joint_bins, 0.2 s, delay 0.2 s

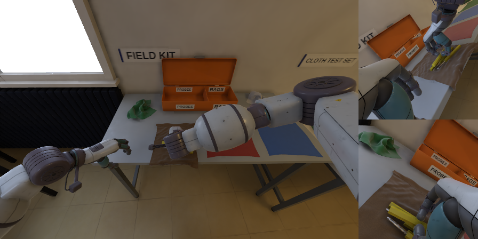R joints 107 27 -115 122 27 -84 113, 600 23 852, 11 0 -99, 99 -6 11, 1, tips 24 42 133, 28 71 136, 9 56 79. L joints 0 60 5 138 53 -47 4, 489 268 903, 20 -14 -97, -80 56 -24, 50, tips 21 -23 153, 30 -93 155, 6 -93 154. Torso joints 481. Base. Head 0 45. Camera 197 0 1446, 71 0 -71, 0 -100 0

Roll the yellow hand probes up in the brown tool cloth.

127 126 131 124 133 126 129 0 128 128 128 128 128 128 128 128 128 128 128 128 128 128 128 128 106 128 128 128 128 128 128 128 128 128 128 128 128 128 128 128
